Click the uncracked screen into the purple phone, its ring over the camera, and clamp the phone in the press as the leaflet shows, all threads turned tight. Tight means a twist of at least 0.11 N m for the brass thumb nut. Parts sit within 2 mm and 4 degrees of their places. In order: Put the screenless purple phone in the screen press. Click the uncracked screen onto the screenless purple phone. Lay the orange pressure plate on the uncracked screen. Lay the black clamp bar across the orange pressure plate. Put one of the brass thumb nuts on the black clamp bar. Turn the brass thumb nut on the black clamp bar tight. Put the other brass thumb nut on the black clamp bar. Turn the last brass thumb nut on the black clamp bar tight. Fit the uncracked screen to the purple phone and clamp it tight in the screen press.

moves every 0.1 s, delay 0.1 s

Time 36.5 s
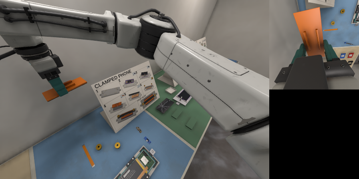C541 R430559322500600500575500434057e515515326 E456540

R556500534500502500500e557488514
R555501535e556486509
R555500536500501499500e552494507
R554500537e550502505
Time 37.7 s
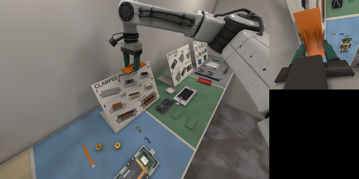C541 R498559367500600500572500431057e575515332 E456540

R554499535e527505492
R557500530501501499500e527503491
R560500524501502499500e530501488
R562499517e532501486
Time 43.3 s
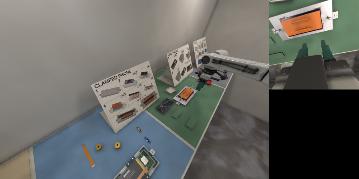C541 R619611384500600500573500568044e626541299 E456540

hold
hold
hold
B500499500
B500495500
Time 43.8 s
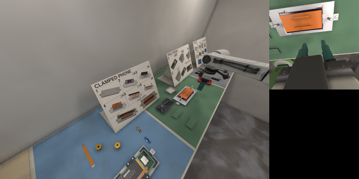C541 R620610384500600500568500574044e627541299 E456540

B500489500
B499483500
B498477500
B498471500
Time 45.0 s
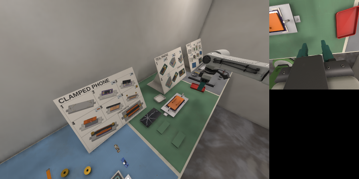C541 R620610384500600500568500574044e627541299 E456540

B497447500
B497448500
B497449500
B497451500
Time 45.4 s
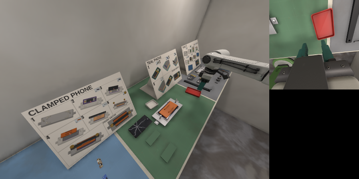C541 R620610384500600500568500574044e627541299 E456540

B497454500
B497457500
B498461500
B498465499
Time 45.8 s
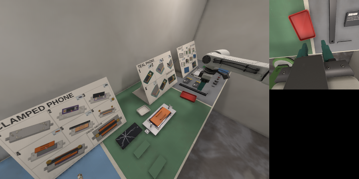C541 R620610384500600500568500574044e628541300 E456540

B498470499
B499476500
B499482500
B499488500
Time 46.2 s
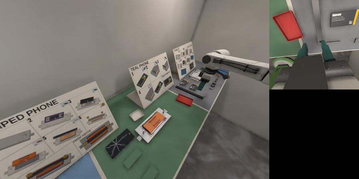C541 R620610384500600500568500574044e626541299 E456540

B499493500
hold
hold
hold
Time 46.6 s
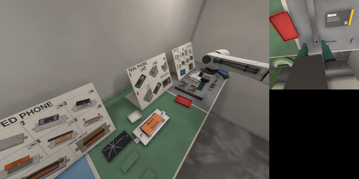C541 R620610384500600500568500574044e626541299 E456540

hold
R501506503
R501513505500501500500
R500517504
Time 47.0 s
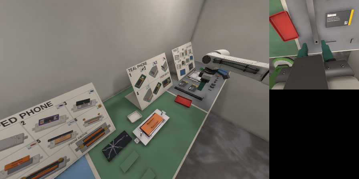C541 R621611385500600500568500574044e626541299 E456540

R500515501
R500509500
hold
hold
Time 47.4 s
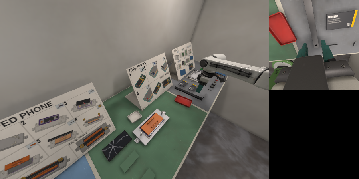C541 R621617385500600500568500573044e625545301 E456540

hold
R499512502
R498525504
R497534504e490517507
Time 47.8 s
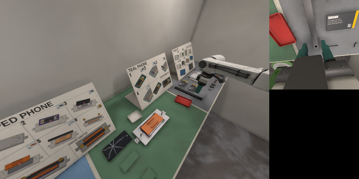C541 R620620386500600500568500573044e624546301 E456540

R498532502e492514504
R499524501
R500516500
R500507501
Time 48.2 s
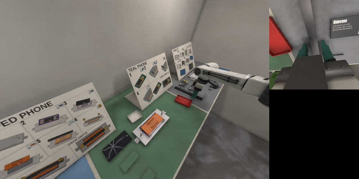C541 R620632387500600500568500573044e621552303 E456540

hold
R500499500
hold
hold
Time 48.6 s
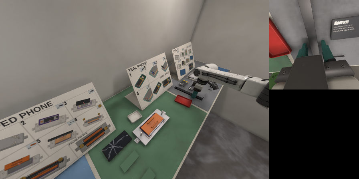C541 R620633387500600500568500573044e620553304 E456540

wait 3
R501500501
hold
hold
R500499499
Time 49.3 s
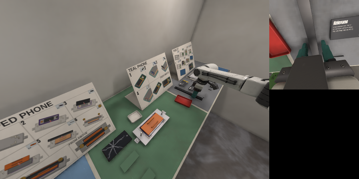C541 R620633387500600500568500573044e620553304 E456540

hold
R500499500500500500460
R500500500500500500460
R500500500500500500460
hold
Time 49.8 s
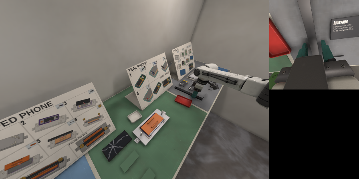C541 R620633387500600500568500573044e620553304 E456540

hold
R500500500500500500461
hold
hold
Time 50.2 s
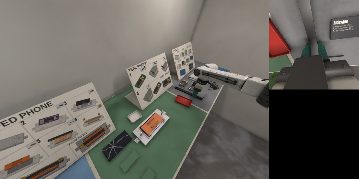C541 R620633387500600500568500573024e620553304 E456540

hold
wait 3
R500490500
R499478500
R498461500501499500500
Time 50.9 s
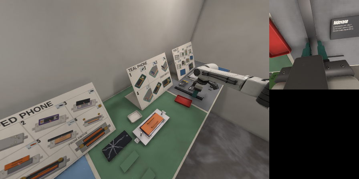C541 R620632387500600500568500573023e620553304 E456540

R493451498500496501500e511473494
R476454493500485501500e511473493
R457466488500472500500e508480495
R444482485500464500500e504487498
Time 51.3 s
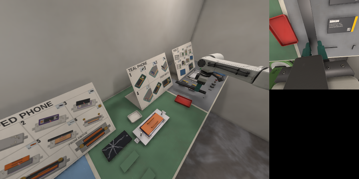C541 R616615386500600500561500579023e624543301 E456540

R440492484499462500500
R438498483499461501500
R437499483500460501500
R438500483500460501500e490498512
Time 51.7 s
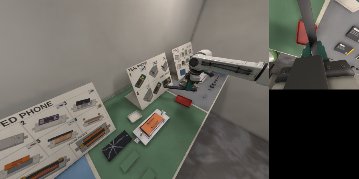C541 R591610380501600500512500599023e625540301 E456540

R438500484500461500500e487496515
R440499484500462500500e483497519
R443500485500464500500e482501518
R456500488500472501500e485501514
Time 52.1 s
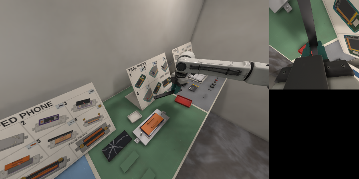C541 R566610373501600501457500590023e620539307 E456540

R470499492499481501500e489500510
R485500496499490500500e494498506
R494499498500497500500
hold
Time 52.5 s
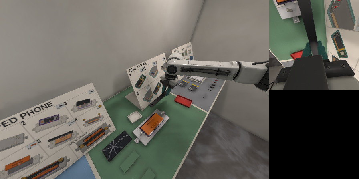C541 R552610370501600500431500572023e615539312 E456540

hold
hold
B499502500
B496510500
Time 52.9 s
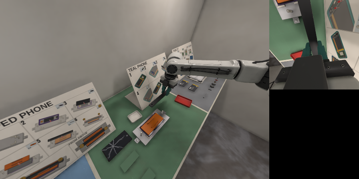C541 R552610370500600500431500573023e615539312 E456540

B491522500
B487532500
B485539500
B483543500
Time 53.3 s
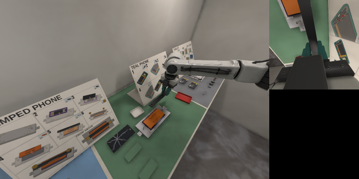C541 R552610370500600500431500573023e615539312 E456540

B482545500
B483544500
B485539500
B488531500
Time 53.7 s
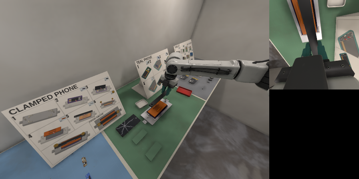C541 R552610370500600500431500573023e616539314 E456540

B492520500
B497509500
hold
hold
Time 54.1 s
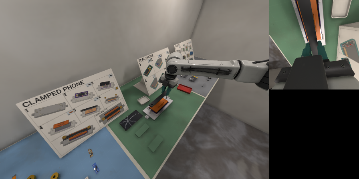C541 R552610370500600500431500573023e615539312 E456540

hold
hold
hold
E505508
E517528
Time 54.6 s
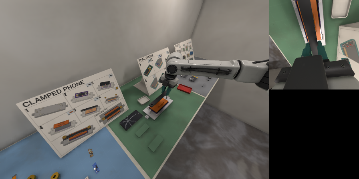C541 R552610370500600500431500573023e615539312 E456540

E530550
E535559
E527546
hold
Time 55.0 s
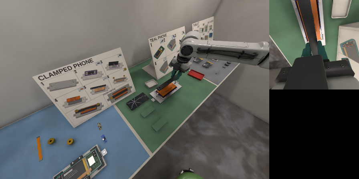C552 R568606365500600500440500580023e623535300 E463552

hold
hold
hold
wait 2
R499508499
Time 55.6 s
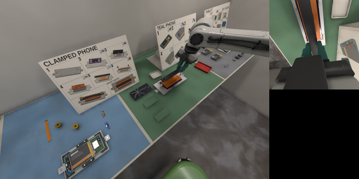C555 R572605363500600500443500582023e626534297 E465555

R498517498
R498520498
R500516500
R500509500
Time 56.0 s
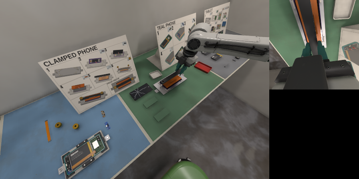C555 R572611363501600500443500582023e625538297 E465555

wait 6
R500499499
hold
hold
hold
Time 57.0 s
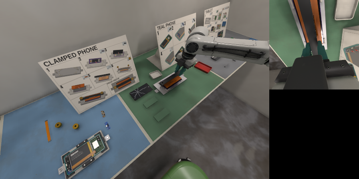C555 R572613363500600500443500582023e625539297 E465555

R500504500
R500508500
R500508500
R500506500
R500507500
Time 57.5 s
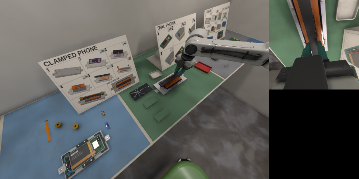C555 R572616363501600500443500582023e625541297 E465555

R499509500
R499510500
R500510499
R500506499
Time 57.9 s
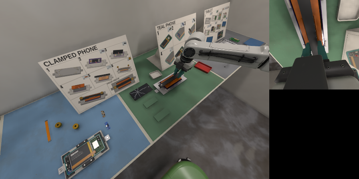C555 R572619363500600500443500582023e624543297 E465555

hold
hold
hold
R500501500500499500513
hold
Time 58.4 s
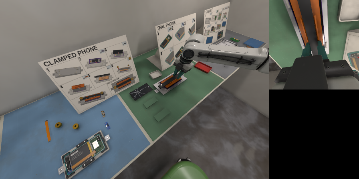C555 R572621363500600500443500582023e624544297 E465555

hold
hold
hold
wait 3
R500487500e501489502
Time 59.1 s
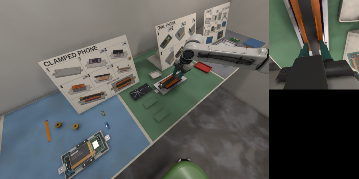C555 R572621363500600500442500582036e624544297 E465555

R498475498
R486465492
R471464484500500500512
R458473477
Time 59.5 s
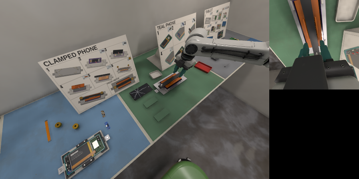C555 R569613361500600500443500582036e625539297 E465555

R451486473e487494515
R446495471e482499519
R445498470e480503520
R445500469e475508522
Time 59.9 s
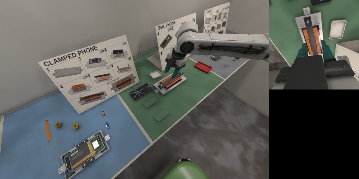C555 R550605351501600501443500582048e620536303 E465555

R446500470e470508524
R446500470e466507525
R446500470e463507525
R445500470e459507525
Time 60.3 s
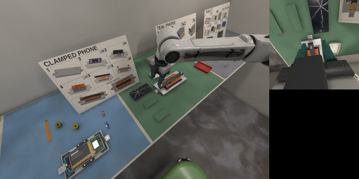C555 R524605337501600501443500582048e604539315 E465555

R445500470e455507524
R446500469e451507522
R446500469e449508519
R446500470e445506517
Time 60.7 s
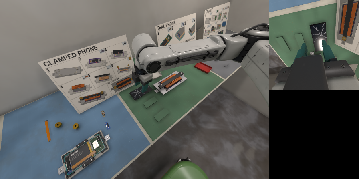C555 R501605324501600501443500582048e584542325 E465555

R446499471
R446499470
R445499469
R445500469
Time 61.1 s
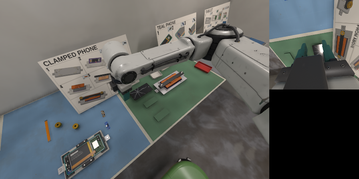C555 R481605314501600501443500582048e566543329 E465555

R446500470e439503497
R446500471e442500494
R446500470500500501500e443500490
R446500470e442502485
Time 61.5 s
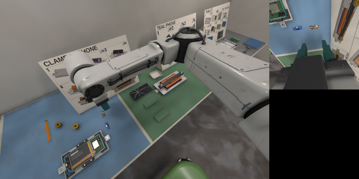C555 R458605301501600500443500582048e540545328 E465555

R446500470e442500481
R446502470e445499478
R449507471e449501475
R459522477
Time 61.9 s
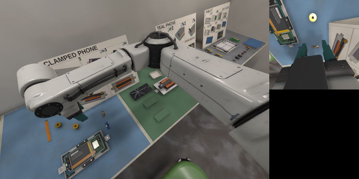C555 R436606289501600500443500582048e515545321 E465555

R472537485
R486537494
R496527498
R500514501
